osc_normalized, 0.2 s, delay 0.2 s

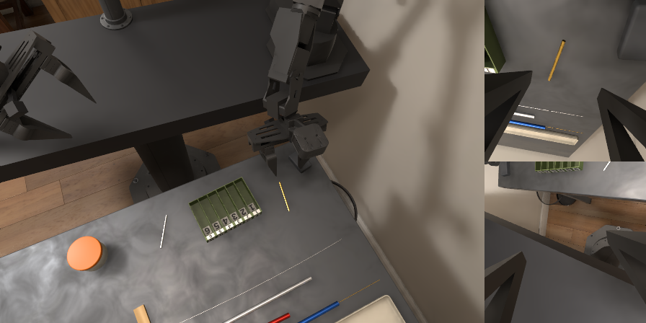R 261 -66 238, 13 52 -84, 48 -78 -41, 66. L 386 275 68, 47 -1 -88, -1 100 -2, 54. Camera 603 85 644, -41 16 -90, 32 95 3

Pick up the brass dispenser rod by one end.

[0.000, 0.000, 0.000, 0.000, 0.000, 0.000, -1.00, 0.000, -0.005, -0.004, 0.018, -0.006, -0.020, -0.64]
